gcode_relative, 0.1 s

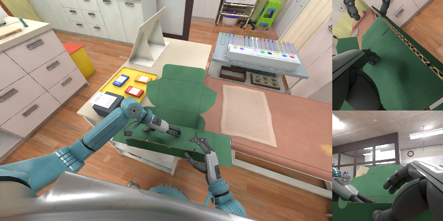R 322 -43 80, 53 76 -38, 74 -19 64, 47, tips 14 19 124, 21 80 126, 5 80 126. L 396 91 -4, 8 -1 -100, -5 100 -2, 96, tips 15 37 105, 21 -130 107, 4 -131 108. Base. Head 12 54. Camera 146 15 553, 57 12 -81, 21 -98 0

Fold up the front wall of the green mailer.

T1 G91 G1 X-7.3 Y-11.4 Z-3.7 A0.5 B0.4 C1.7 S49.0
T1 M100 (thumb) 0.4 -1.0 0.2
